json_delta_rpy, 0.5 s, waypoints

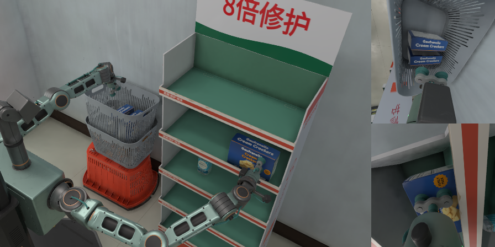R 536 -776 975, 100 -2 0, 0 1 -100, 0. L 789 174 775, 32 1 -95, 95 -1 32, 40. Camera -457 -984 1991, 66 37 -65, 52 -85 5

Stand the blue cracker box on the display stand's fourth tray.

{"right": {"position": {"x": 0.5, "y": 0.5, "z": -1.6}, "rotation": {"roll": -0.6, "pitch": 0.3, "yaw": 0.2}, "grip": 1.00}, "left": {"position": {"x": 2.2, "y": 1.3, "z": -19.9}}}
